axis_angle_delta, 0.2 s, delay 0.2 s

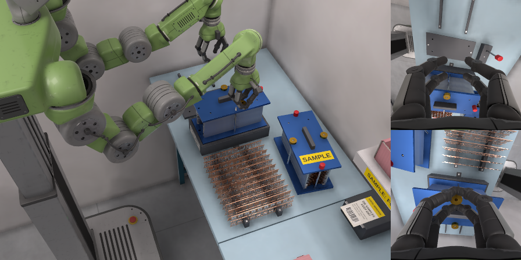R 609 -56 236, 0 0 -100, -99 -16 0, 0, tips 19 -2 146, 18 4 145, -18 4 145, -18 -2 146. L 600 219 236, 0 -1 -100, 99 16 0, 32, tips 19 24 147, 18 -24 146, -18 -24 146, -18 23 147. Base. Camera 147 -971 1278, 20 62 -76, 94 -33 -3

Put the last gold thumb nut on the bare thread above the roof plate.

right position: -1.4 0.6 -0.5; rotation: 0.00 0.00 1.00 42.8; thumb: 0.0 0.8 -0.4; index: 0.0 -1.1 -0.6; middle: 0.0 -1.2 -0.6; ring: 0.0 1.2 -0.7
left position: 0.0 0.0 0.0; gripper: 3.2; thumb: 0.0 0.0 0.0; index: 0.0 0.0 0.0; middle: 0.0 0.0 0.0; ring: 0.0 0.0 0.0
base: 0.0 0.0 0.0
